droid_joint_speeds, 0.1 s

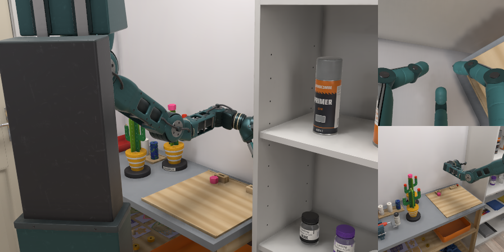R joints 32 44 47 -82 -75 -93, 468 -475 169, -19 -64 -74, 21 71 -67, 42, tips 0 -29 152, 25 15 153, -26 15 152. Torso joints 712. Base. Camera -955 -390 724, 94 14 -30, 13 -99 -3

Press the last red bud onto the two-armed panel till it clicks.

[0.01, 0.00, -0.04, -0.01, 0.01, 0.03, 0.72, 0.000, 0.000, 0.000, 0.000, 0.000, 0.000, 0.000, 0.000, 0.000, -0.093, 0.000, 0.000, 0.00]
